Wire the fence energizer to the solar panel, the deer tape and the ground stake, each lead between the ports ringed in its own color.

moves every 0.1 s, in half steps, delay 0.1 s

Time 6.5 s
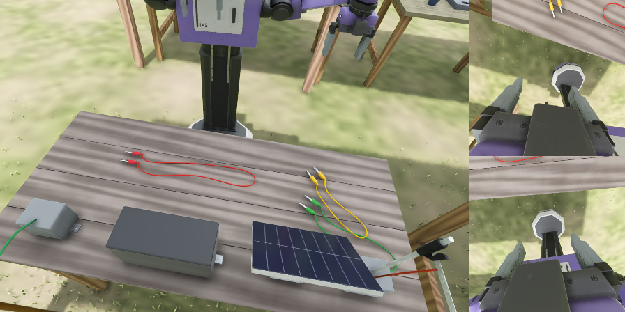C553 R480590453500600500400500504094e403550485 L590604433500600500400500504094e619582504

hold
B503500499
B512500498
B526500495
B539500492
B550499490
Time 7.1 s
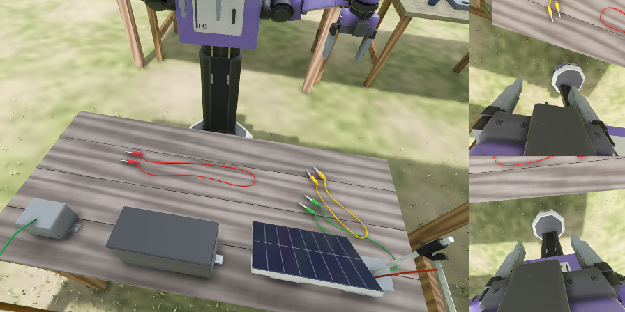C553 R479589448500600499400500505094e403550481 L589603427500600499400500505094e619583499

B558499488
B565499488
B568499488
B569499487
B567499487
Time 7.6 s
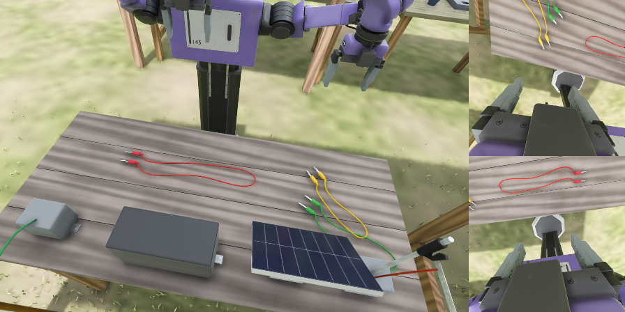C553 R473590416500600500400500510094e399550455 L582604390500600500400500510094e615582464

B562499489
B555500490
B546500492
B535500493
B521500494
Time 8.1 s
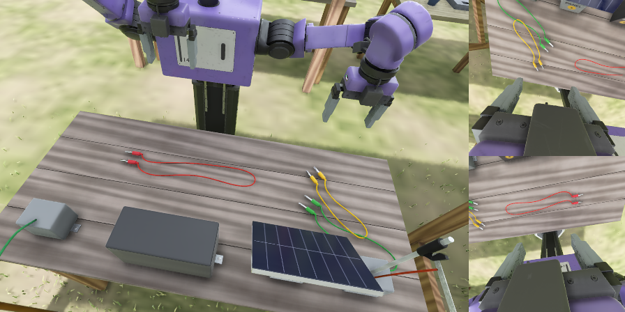C553 R466590386500600500401500513094e393550425 L574604356500600500401500513094e610582425

B509500498
hold
hold
hold
hold
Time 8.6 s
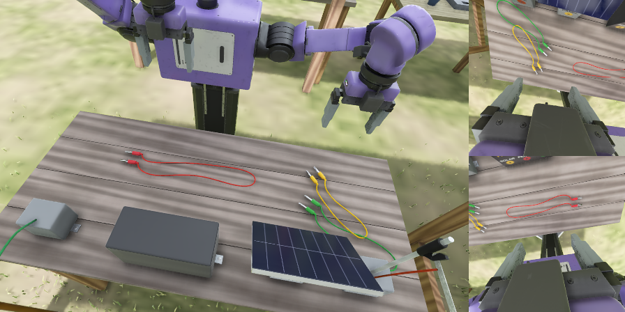C553 R465590385500600500401500514094e392550423 L573604355500600500401500514094e609582422

hold
hold
L500500500499504498500
L502504499499510498500
L502510493499520496500
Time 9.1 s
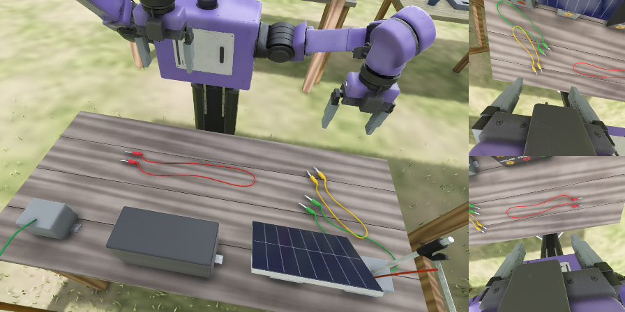C553 R465590385500600500401500514094e392550424 L573604354500600499401500515094e609582422

L502514486498528494500
L504518482497538492500
L504522479498546491500
L505526478497554490500
L504530473497562487500e495490497
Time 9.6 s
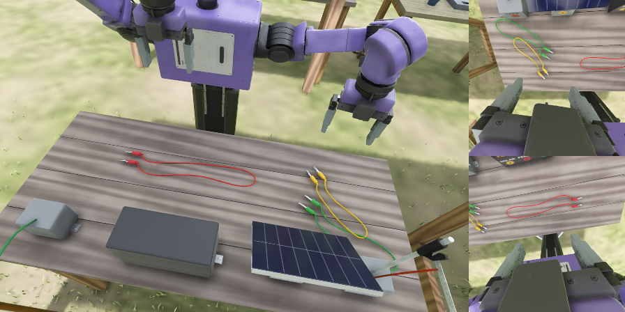C553 R465590385500600500401500514094e392550423 L574608351505600497409506540094e609582422

L504534469497570487500e495490497
L504536466498578484500e493488495
L503540465499586483500e495492494
L501546463501594482500e495492494
L500548462502600480500e494492492
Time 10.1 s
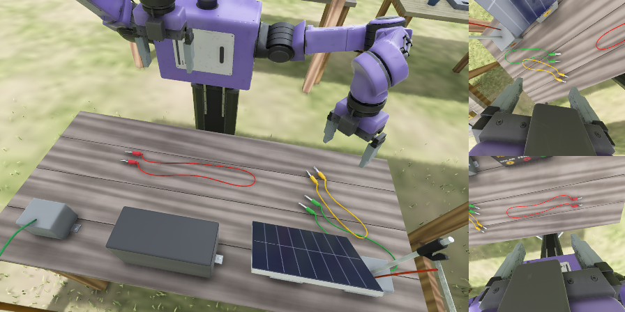C553 R465590385500600500401500514094e392550424 L575616344513599491448515584094e607580420

L497550461503606478500e493492491
L496552460504610476500e492488493
L493556459506616475500e491488492
L492558461506620472500e491488492
L489560463508624471500e492490493
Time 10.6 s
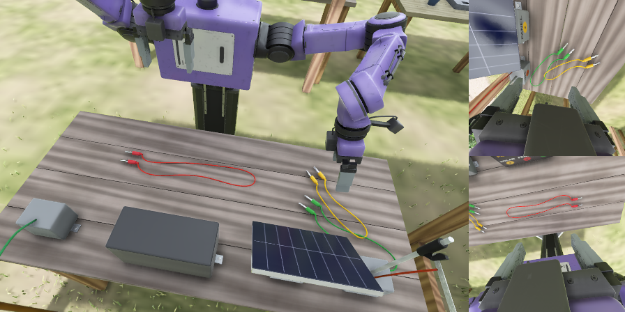C553 R465590385500600500401500514094e392550423 L574628334519596480531513594094e606577418

L485560466506628469500e492488493
L482562468506630469500e491486495
L482562471507632467500e491484495
L480560475505634465500e489486493
L478558479503634462500e489484496
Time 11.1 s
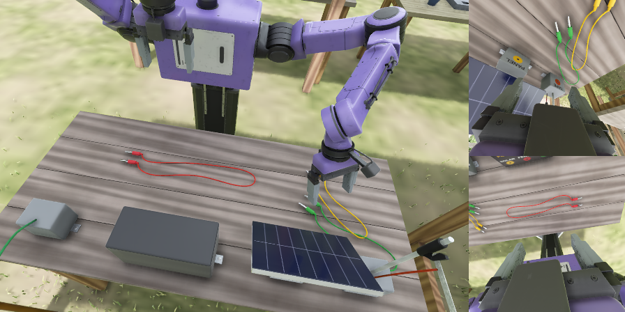C553 R465590385500600500401500514094e392550423 L571642327516593468597491524094e603574416

L476558483500634462500e489484496
L477556487497632461500e488482497
L479552493495630461500e488480497
L480550498492628461500e489480499
L481546502490624459500e488482497
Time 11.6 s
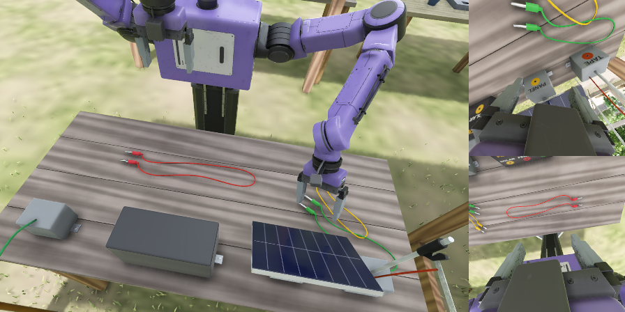C553 R465590384500600500401500514094e392550423 L565656324503589455556461427094e600569415

L483542508488622459500e488482497
L487538510483616460500e487482500
L490532513479612461500e487482500
L490528516476606460500e487484500
L492522516473602460500e486482498
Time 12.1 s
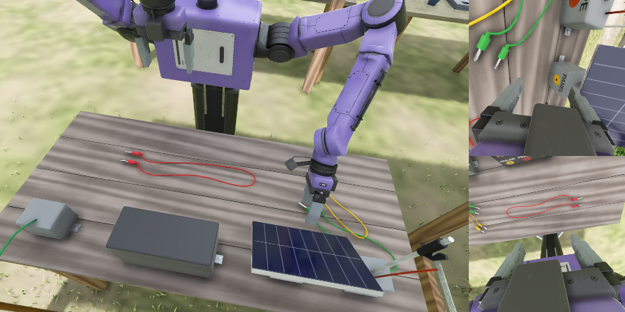C553 R465590384500600500401500514094e392550423 L563664326488585449474447419094e597566414

L495518519472596461500e486484498
L498514520470590460500e486484498
L501510520469584461500e487486500
L501508520469578464500e489486499
L502504522468572466500e489486499
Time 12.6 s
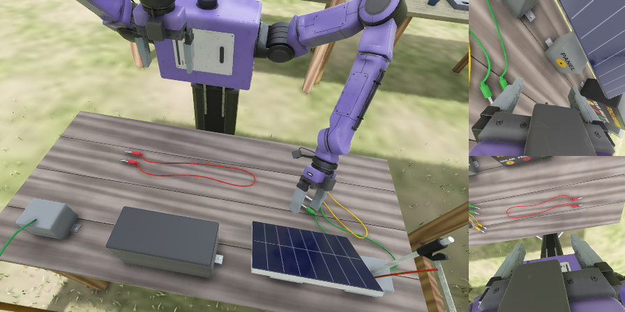C553 R465590385500600500401500514094e392550423 L562667330474578443416453473094e594562414

L505500519467564468500e489486499
L505498519468558469500e488488502
L505496516469552471500e490490500
L504494515472548474500e490490500
L506494513473542476500e493490501
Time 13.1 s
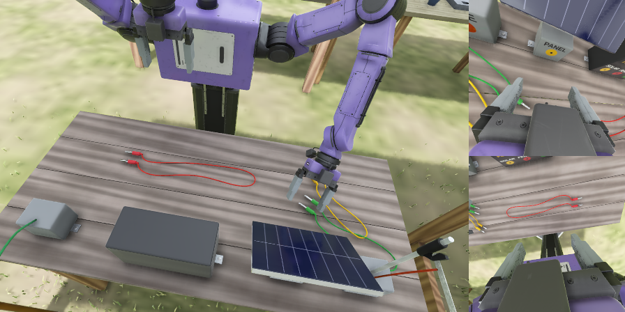C553 R465590385500600500401500514094e392550423 L563667334465571439406475525094e592559414

L506494513477536477500e493492501
L504494512481528482500e494494502
L503494510483524485500e496494501
L503496508486518488500e496496501
L502498506490512490500
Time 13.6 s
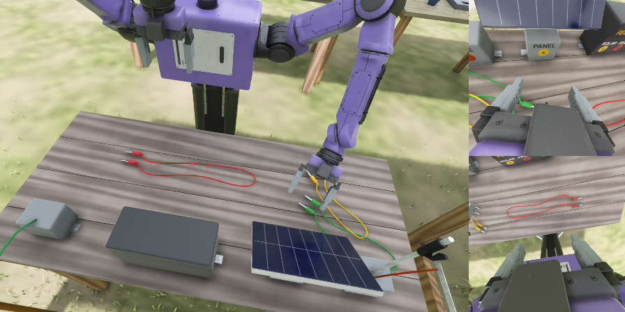C553 R465590385500600500401500514094e392550423 L564666337460566437414497552094e590557414

L501498502493508495500
L500498500
hold
hold
hold
L500500500502504499460
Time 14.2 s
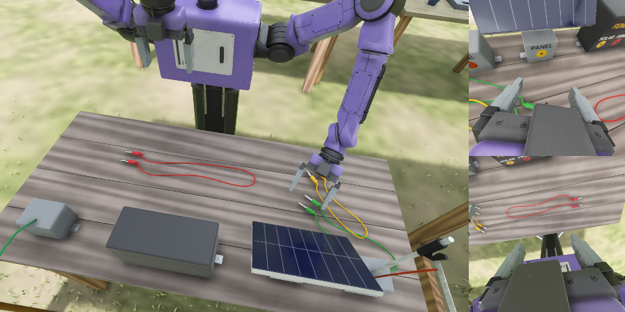C553 R465590385500600500401500514094e392550424 L564666337459565437416500555094e590557414

L503502500502510499460
L504504499503520498460
L507506499503530498476
L510506497505538496500
L512508498506542495500
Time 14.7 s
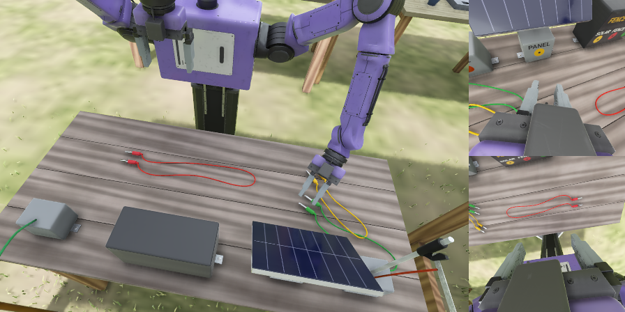C553 R465590385500600500401500514094e392550424 L565666337452567444424500565030e586558409

L513508500506544495500
L513508500505546493500
L513508500505546493500e480524459
L514508499505546493500e483526460
L514508499504546492500e486528463
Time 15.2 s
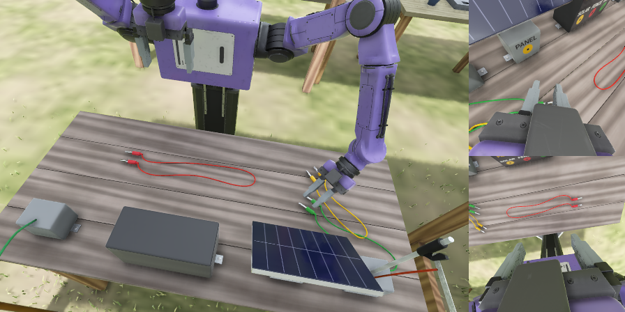C553 R465590385500600500401500514094e392550424 L568668337440571464448500586030e582561402

L516508498502546493500e491532466
L516508500502546493500e491532469
L518508501502544493500e492534471
L517508499501544492500e493534472
L519508498499544493500e493536472
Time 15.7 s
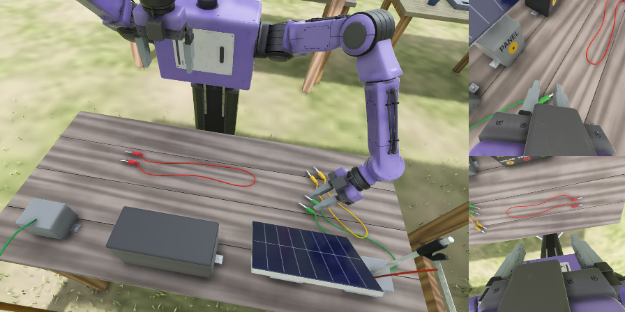C553 R465590384500600500401500514094e392550423 L571670337435575488482500598030e580568394

L517508499499546493500
L520508499499546493500
L519508498499546493500
L519508498499544493500
L519508498497544492500
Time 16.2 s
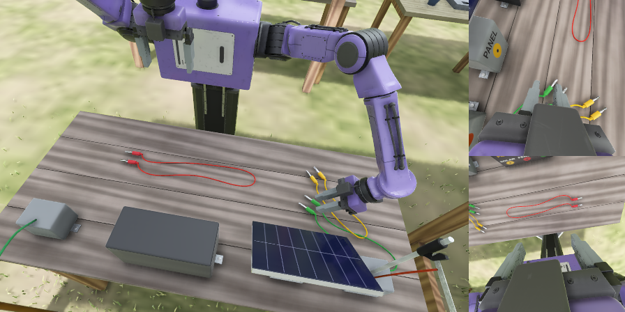C553 R465590384500600500401500514094e392550423 L576672336440579511517500599030e578576388

L520508497497546492500
L522508498497546492500
L519508498498544494500
L513510500496538495500
L507512502496532495500
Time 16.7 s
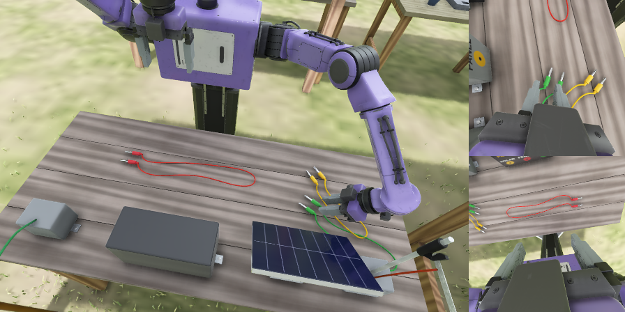C553 R465590384500600500401500514094e392550423 L581674336452583530553500585030e576585383

L498518507498522497500
L487522513499514498500e481500492
L481522515
L483518514499502498500
L489510509
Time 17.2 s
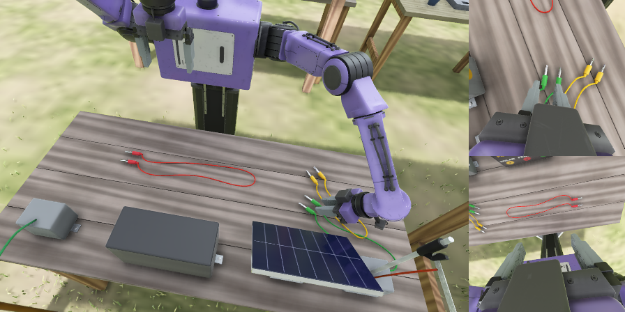C553 R465590385500600500401500514094e392550423 L580678338458584535564500577030e573586382

hold
hold
hold
L497510500
L494522502
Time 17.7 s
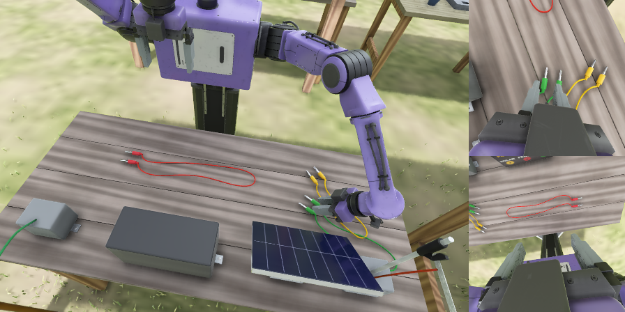C553 R465590385500600500401500514094e392550423 L578679339459584535564500577030e572585382

L490536503
L490544503
L494544502501500502500
L497538502
L498526501
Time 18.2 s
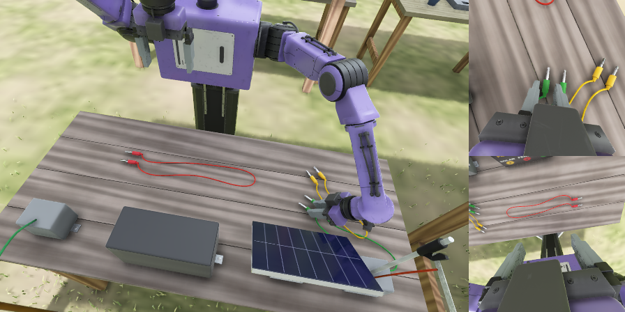C553 R465590384500600500401500514094e392550423 L577687339458584535564500577030e571589380

L500516500
L500508500
hold
hold
L500500500500500500470
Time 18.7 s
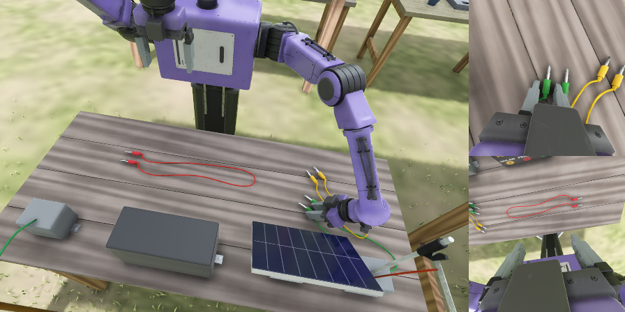C553 R465590385500600500401500514094e392550423 L576690339458584535564500577030e572593380

hold
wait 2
L500498500
L500490500
L500478500
L496460501500498500500
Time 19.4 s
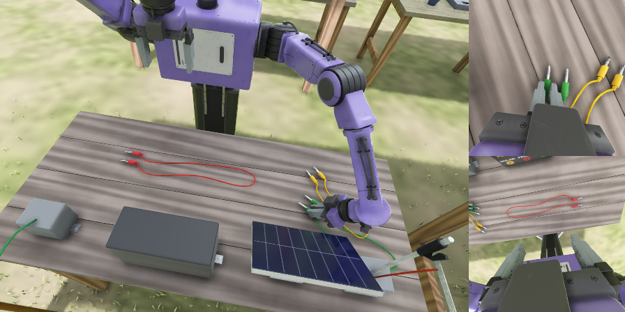C553 R465590384500600500401500514094e392550423 L576690339458584535564500577012e572592380

L488446502500494500500
L467448503500486500500e487438513
L443458505500476500500e476434511
L417474507500464500500
L404486507500458500500
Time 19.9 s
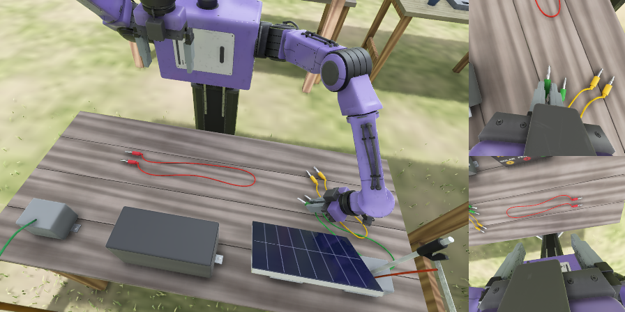C553 R465590385500600500401500514094e392550423 L570680340455584530556500583012e569578383

L398494507500454500500
L397496505500454500500
L397498505500454500500e464454513
L398498507501456502500e463458514
L398498507501456502500e463462514
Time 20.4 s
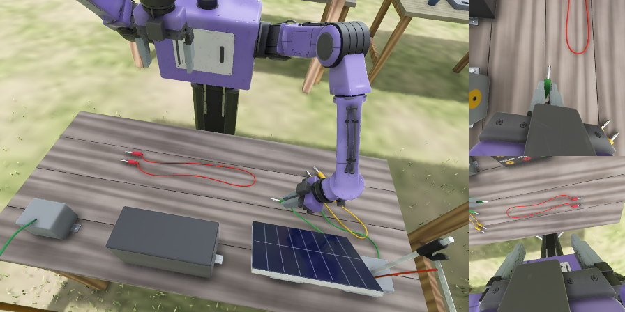C553 R465590385500600500401500514094e392550423 L549679341448584515527500596012e563569385

L398498507500454500500e468464515
L400498506500454500500e470466516
L401498507498454501500e471470515
L401498507498456501500e476476514
L401498507500454500500e482480512
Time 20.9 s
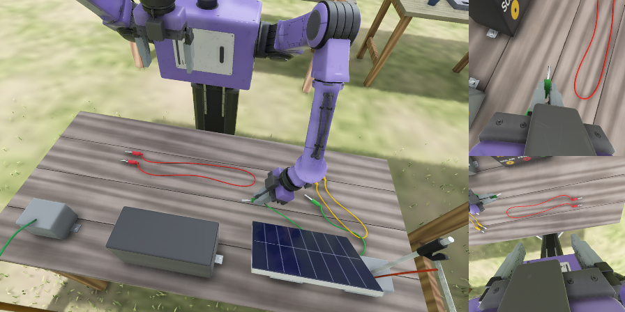C553 R465590385500600500401500514094e392550423 L526679342446584496492500600012e555561388

L401498507500454500500e491488507
L404498507500456500500e505496503
L414500507500460500500e530512496
L423502510501466502500e584546487
L430502512501470502500e639598479
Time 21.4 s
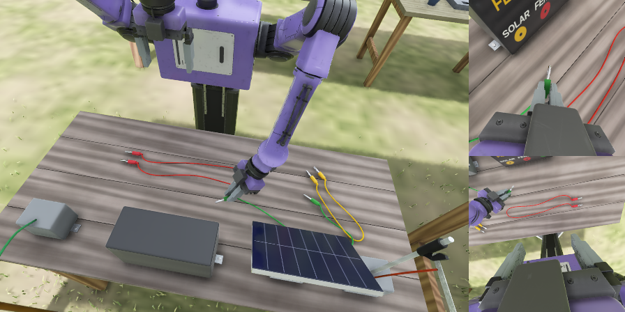C553 R465590385500600500401500514094e392550423 L504678343451584477458500591012e554559390

L428498506500464500500e627620473
R503500500 L424494501499458498500e559606468
L413494500497454500500
L403494503497452500500
L400496506498452501500
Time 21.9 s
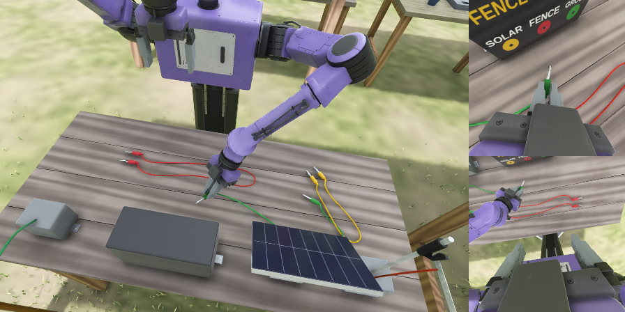C553 R466590385500600500401500514094e392550423 L487678345459584465434500575012e571578384

L402498509498454501500
L405498509498454501500
L406498511498456501500e382518484
L406498511500454500500e379522492
L406498511500456500500e380524500
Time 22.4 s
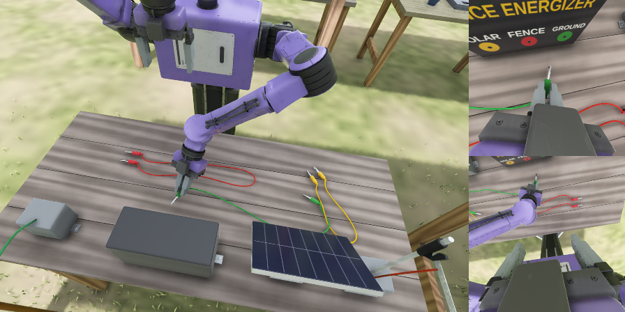C553 R465590385500600500401500514094e392550424 L465678346475584452412500547012e547583377

L413500506500460500500
L426504497498466501500
L449506481498476501500
L471510470500484500500
L487510464
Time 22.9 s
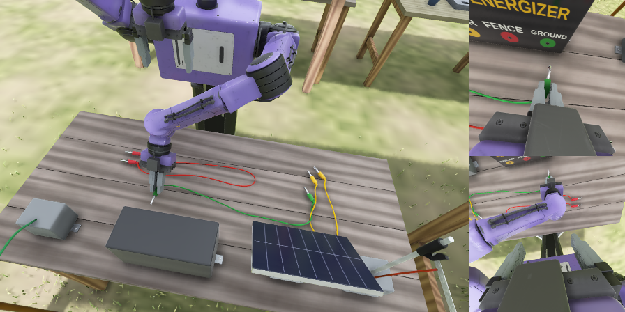C553 R465590385500600500401500514094e392550424 L447679345490584446402500518012e523589378

L496510470
L499504480
hold
hold
hold
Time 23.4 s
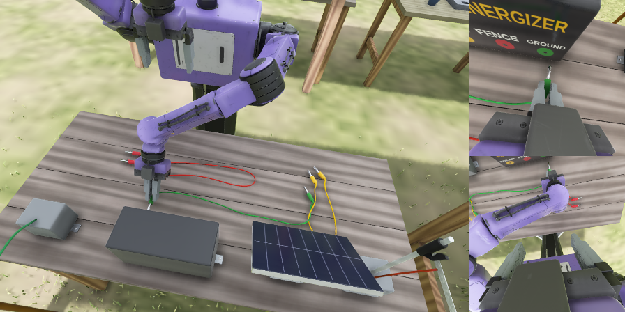C553 R465590385500600500401500514094e392550424 L446680340492584446401500516012e522591378

L508502497
L514502492
L517502486
L515500483
L509500480498500501500
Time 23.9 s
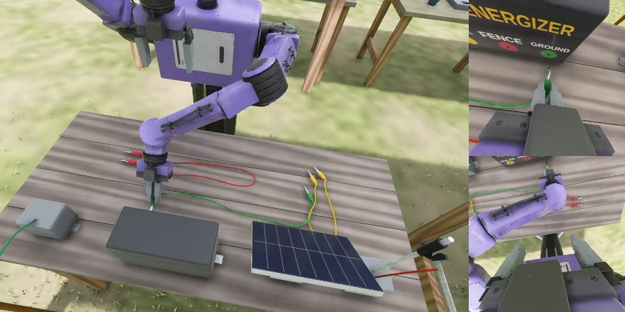C553 R465590385500600500401500514094e392550424 L448680339492584446401500516012e524591377

L504500479
L499500480
L497500480
L497500480
L497500480
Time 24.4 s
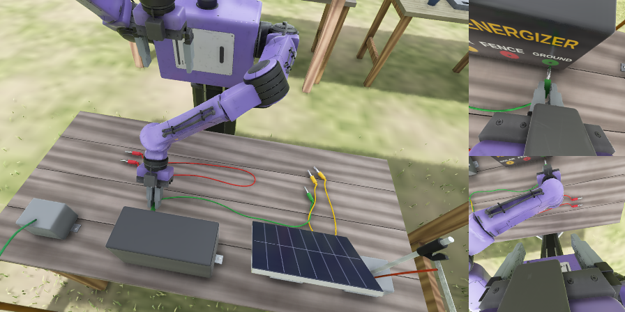C553 R465590385500600500401500514094e392550424 L448680334491584446401500516012e525592377

L497500480
L496500475
L495498471
L495498471
L494498467498500501500
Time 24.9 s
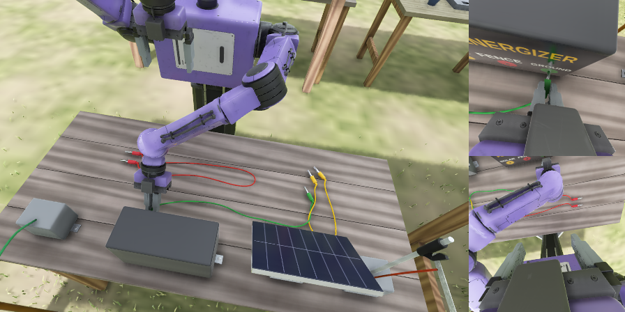C553 R465590385500600500401500514094e392550424 L448681330492584447401500515012e524594377

L494498464
L494498467
L494498464
hold
L494498464
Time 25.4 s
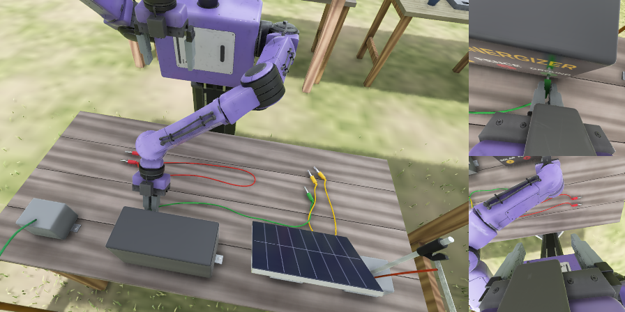C553 R466590386500600499401500514094e392550424 L447681328492585448401500515012e523596377

hold
hold
L494498457
L491498451
L497506492502500499500
hold
